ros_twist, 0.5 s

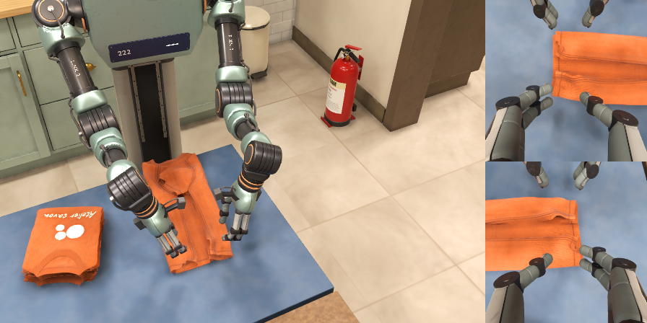R 628 -66 86, 0 38 -93, 100 -1 0, 40, tips 0 -29 145, 12 28 147, -12 28 146. L 627 66 86, -1 -38 -92, -100 0 1, 40, tips 0 29 146, 12 -28 147, -12 -28 147. Base. Camera 1493 -191 1162, -69 24 -68, 32 95 1

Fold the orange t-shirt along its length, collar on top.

right_twist: {linear: {x: 0.034, y: -0.010, z: -0.071}, angular: {x: -0.10, y: 0.05, z: 0.02}}
right_gripper: {position: 0.040}
right_thumb: {thumb_x: 0.000, thumb_y: 0.000, thumb_z: 0.000}
right_index: {index_x: 0.000, index_y: 0.000, index_z: 0.000}
right_middle: {middle_x: 0.000, middle_y: 0.000, middle_z: 0.000}
left_twist: {linear: {x: 0.024, y: -0.022, z: -0.074}, angular: {x: 0.11, y: 0.06, z: 0.00}}
left_gripper: {position: 0.040}
left_thumb: {thumb_x: 0.000, thumb_y: 0.000, thumb_z: 0.000}
left_index: {index_x: 0.000, index_y: 0.000, index_z: 0.000}
left_middle: {middle_x: 0.000, middle_y: 0.000, middle_z: 0.000}
cmd_vel: {linear: {x: 0.000, y: 0.000}, angular: {z: 0.000}}
